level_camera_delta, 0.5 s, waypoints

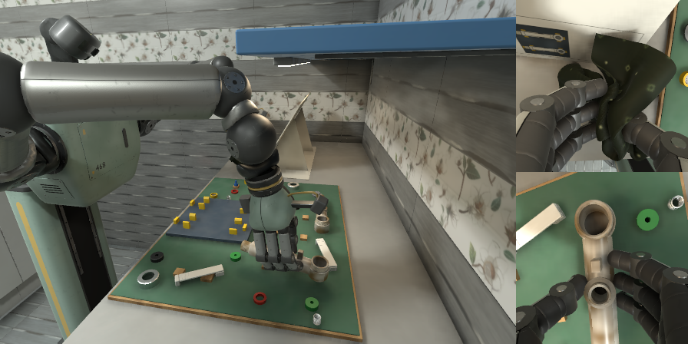R 50 333 415, 26 96 3, -39 14 -91, 22, tips 0 -22 144, 23 14 145, 0 18 146, -23 18 146. L -40 307 1008, 18 97 -15, -22 -11 -97, 6, tips 0 14 144, 23 -5 145, 0 -9 146, -23 -7 145. Base. Camera 397, -1 37 93, 100 2 0

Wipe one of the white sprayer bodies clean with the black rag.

R415490595499574506485t500511497i500496500m500492498r500492498 L499371435477493506494t500499500i500499501m500503499r500500501 B500500500
